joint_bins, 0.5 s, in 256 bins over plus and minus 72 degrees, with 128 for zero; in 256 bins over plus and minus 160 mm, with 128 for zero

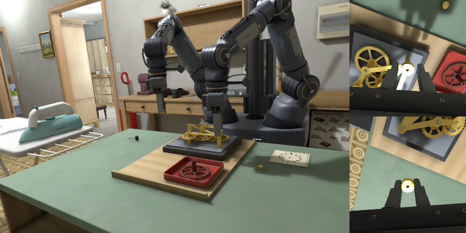R joints 13 17 23 100 -28 70 -97, 433 -231 140, 0 0 -100, 89 46 0, 22. L joints -45 44 -26 85 0 62 128, 482 16 92, 0 0 -100, 97 25 0, 34. Torso joints 484. Base. Camera 1162 298 311, -82 -53 -22, -53 85 -8

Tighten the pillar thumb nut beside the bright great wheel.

128 128 128 128 128 128 128 1 124 130 121 128 134 128 154 0 128 128 128 128
